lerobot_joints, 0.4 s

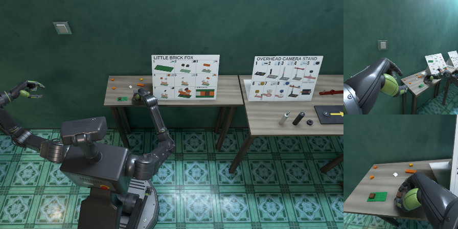R joints 43 13 -29 95 41 -71 53, 575 7 793, -1 70 -71, 100 0 -1, 10, tips 16 29 124, 16 66 125, 7 43 68, -10 41 61, -21 40 55. L joints 31 63 51 109 108 -99 34, 302 393 1100, 33 -71 -62, -88 1 -47, 16, tips 15 -25 125, 15 -69 126, 6 -43 74, -10 -40 66, -21 -39 59. Torso joints 222. Base. Camera -354 -431 2108, 54 10 -84, 19 -98 0
{"right_j1.pos": 43.3, "right_j2.pos": 12.8, "right_j3.pos": -28.6, "right_j4.pos": 95.1, "right_j5.pos": 41.1, "right_j6.pos": -71.1, "right_j7.pos": 53.3, "right_grip.pos": 11, "right_thumb_x.pos": 16.1, "right_thumb_y.pos": 29.1, "right_thumb_z.pos": 124.0, "right_index_x.pos": 15.8, "right_index_y.pos": 65.5, "right_index_z.pos": 125.1, "right_middle_x.pos": 6.7, "right_middle_y.pos": 43.3, "right_middle_z.pos": 68.3, "right_ring_x.pos": -9.8, "right_ring_y.pos": 40.7, "right_ring_z.pos": 60.7, "right_little_x.pos": -21.3, "right_little_y.pos": 40.2, "right_little_z.pos": 54.8, "left_j1.pos": 30.6, "left_j2.pos": 63.1, "left_j3.pos": 51.4, "left_j4.pos": 109.3, "left_j5.pos": 108.4, "left_j6.pos": -99.2, "left_j7.pos": 34.4, "left_grip.pos": 17, "left_thumb_x.pos": 14.9, "left_thumb_y.pos": -24.6, "left_thumb_z.pos": 125.0, "left_index_x.pos": 15.5, "left_index_y.pos": -68.7, "left_index_z.pos": 125.5, "left_middle_x.pos": 6.2, "left_middle_y.pos": -43.4, "left_middle_z.pos": 73.9, "left_ring_x.pos": -10.1, "left_ring_y.pos": -40.0, "left_ring_z.pos": 66.0, "left_little_x.pos": -21.1, "left_little_y.pos": -39.4, "left_little_z.pos": 59.1, "t1.pos": 221.5, "forward.pos": 0.0, "left.pos": 0.0, "turn_left.pos": 0.0}

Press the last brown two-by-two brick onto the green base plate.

{"right_j1.pos": 43.4, "right_j2.pos": 12.9, "right_j3.pos": -28.6, "right_j4.pos": 95.0, "right_j5.pos": 41.2, "right_j6.pos": -71.2, "right_j7.pos": 53.2, "right_grip.pos": 0, "right_thumb_x.pos": 16.0, "right_thumb_y.pos": 43.4, "right_thumb_z.pos": 120.5, "right_index_x.pos": 16.9, "right_index_y.pos": 52.5, "right_index_z.pos": 121.5, "right_middle_x.pos": 6.7, "right_middle_y.pos": 43.7, "right_middle_z.pos": 68.1, "right_ring_x.pos": -9.9, "right_ring_y.pos": 41.1, "right_ring_z.pos": 60.2, "right_little_x.pos": -21.0, "right_little_y.pos": 40.2, "right_little_z.pos": 54.8, "left_j1.pos": 30.1, "left_j2.pos": 62.0, "left_j3.pos": 51.2, "left_j4.pos": 110.8, "left_j5.pos": 107.6, "left_j6.pos": -98.4, "left_j7.pos": 35.1, "left_grip.pos": 17, "left_thumb_x.pos": 15.0, "left_thumb_y.pos": -24.7, "left_thumb_z.pos": 125.0, "left_index_x.pos": 15.3, "left_index_y.pos": -69.3, "left_index_z.pos": 126.4, "left_middle_x.pos": 6.2, "left_middle_y.pos": -43.5, "left_middle_z.pos": 74.1, "left_ring_x.pos": -10.2, "left_ring_y.pos": -40.8, "left_ring_z.pos": 66.1, "left_little_x.pos": -21.4, "left_little_y.pos": -39.7, "left_little_z.pos": 58.6, "t1.pos": 221.5, "forward.pos": 0.1, "left.pos": -0.1, "turn_left.pos": 0.0}
